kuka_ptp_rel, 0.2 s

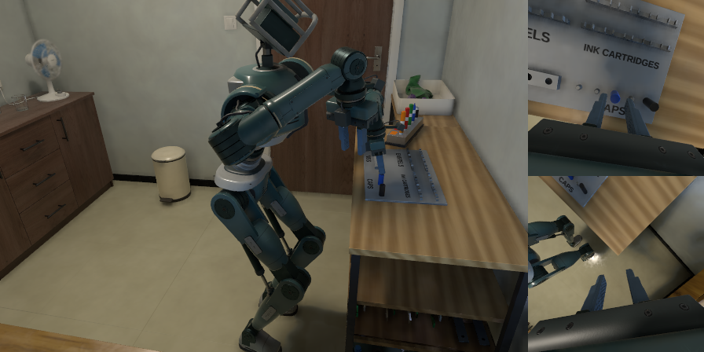R joints 119 75 -86 110 -66 107 -24, 369 -335 1112, 8 15 -99, 91 -42 0, 36. L joints 75 27 -83 113 -116 96 93, 417 60 875, 22 3 -97, 15 -99 0, 32. Torso joints 351. Base. Camera 488 -1220 1486, -33 83 -45, 93 35 -5

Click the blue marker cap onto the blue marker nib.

L: PTP_REL {A1 -0.41, A2 -0.04, A3 -0.35, A4 -0.18, A5 -0.54, A6 -0.38, A7 -0.02}
